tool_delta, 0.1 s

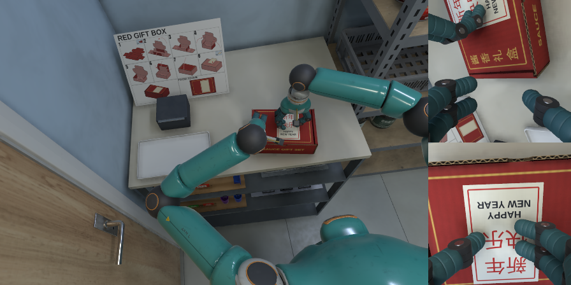R 163 840 513, -2 100 0, -100 -2 8, 28, tips 0 -23 145, 12 22 147, -12 23 146. L 39 775 454, 9 82 57, -36 56 -75, 43, tips 0 31 146, 12 -30 146, -12 -30 146. Base. Camera 929, -10 87 47, 99 12 0

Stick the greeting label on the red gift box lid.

R501501503500501500501t500500501i500500500m500499500 L466499499491503514509t500505500i500494500m500494500 B500500500
